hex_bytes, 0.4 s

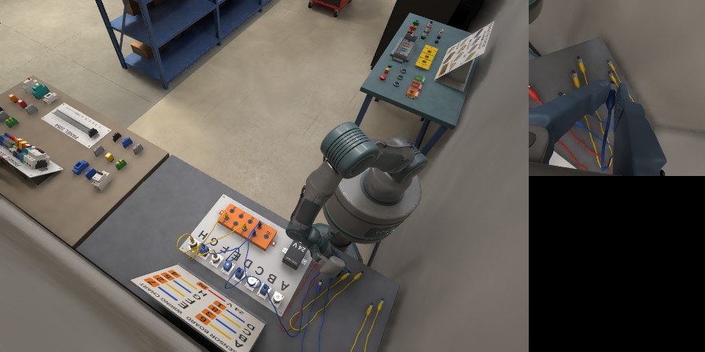R 343 1074 312, 71 58 -39, -4 -53 -85, 12. Base. Camera 1254, 4 84 55, 100 -5 0

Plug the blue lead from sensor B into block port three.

63465647E73E521625FF0800800800
